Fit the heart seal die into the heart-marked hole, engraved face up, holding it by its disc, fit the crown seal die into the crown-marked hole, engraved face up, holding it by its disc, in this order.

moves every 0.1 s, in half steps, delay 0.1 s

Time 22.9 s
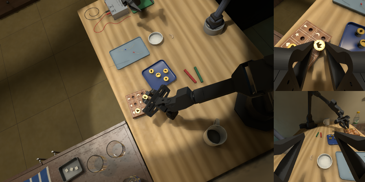C568 R483683420554513417416507446066 L473720323444570544561499579024

L483486491
L485482492
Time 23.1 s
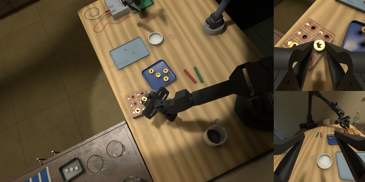C568 R483683420554513417416507446066 L472722321444571544561499579024

hold
hold
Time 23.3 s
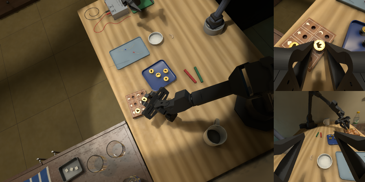C568 R483683420554513417416507446066 L471722321444571544561499580024

L490488493
L496496493500498503500
L497500494
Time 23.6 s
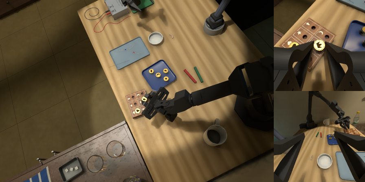C568 R483683420554513417416507446066 L471722321444570544561499580024

L497502494
L497502494
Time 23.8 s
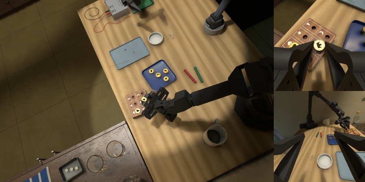C568 R483683420554513417416507446066 L471723320444570544561499580024

L497502494
L497504494
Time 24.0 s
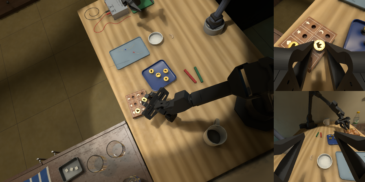C568 R483683420554513417416507446066 L471724320444571543560499580024

L497504494
L497504494
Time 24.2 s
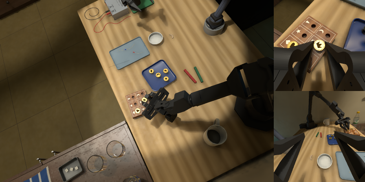C568 R483683420554513417416507446066 L471725320444571543560499580024

hold
hold
